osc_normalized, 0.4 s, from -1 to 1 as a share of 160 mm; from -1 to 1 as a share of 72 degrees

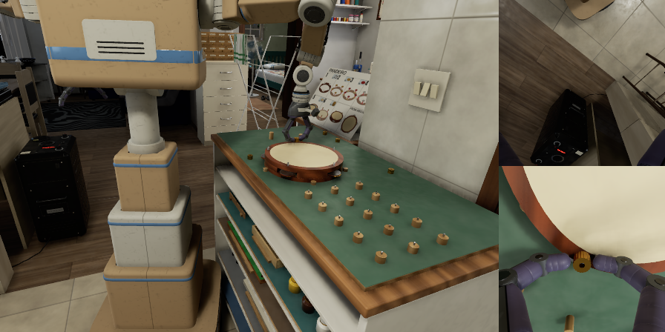R 22 -539 937, 0 0 -100, -52 86 0, 22, tips 0 -20 130, 0 19 131. L 265 320 1005, 0 0 -100, -87 49 0, 126, tips 0 101 126, 0 -101 129. Base. Camera -1025 -331 1290, 92 -3 -40, -2 -100 3

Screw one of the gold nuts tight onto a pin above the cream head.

[-0.004, -0.002, -0.005, 0.001, -0.006, 0.659, 0.65, 0.000, 0.000, 0.000, 0.000, 0.000, 0.000, 0.000, 0.000, 0.000, 0.000, 0.000, 0.000, -1.00, 0.000, 0.000, 0.000, 0.000, 0.000, 0.000, 0.000, 0.000, 0.000]
